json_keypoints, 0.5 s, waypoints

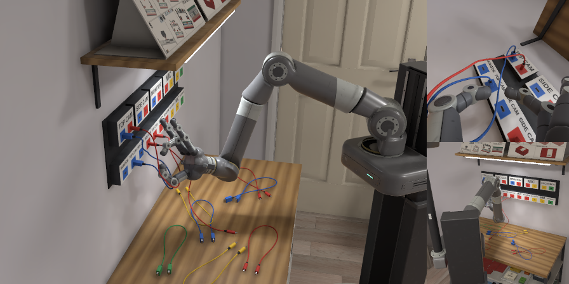R 772 -190 1099, 92 17 36, -27 -40 87, 24, tips 0 -25 158, 30 125 157, 0 23 160, -30 125 157. Base. Camera 1164 1232 1852, -34 -84 -42, -93 37 1
{"arm": {"points": [662.4, -210.4, 1056.1, 778.5, -181.6, 1080.2, 766.5, -199.3, 1118.8], "thumb": [0.0, -24.7, 157.9], "index": [30.3, 124.7, 156.9], "middle": [0.0, 22.7, 160.0], "ring": [-30.3, 124.6, 157.0]}, "base": [0.0, 0.0, 0.000]}

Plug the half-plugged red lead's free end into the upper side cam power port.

{"arm": {"points": [592.7, -200.7, 1082.2, 706.9, -158.3, 1089.6, 699.7, -169.2, 1131.7], "thumb": [0.0, -25.0, 158.0], "index": [30.3, 124.6, 157.0], "middle": [0.0, 23.2, 159.9], "ring": [-30.3, 124.6, 157.1]}, "base": [0.2, 0.0, -0.001]}
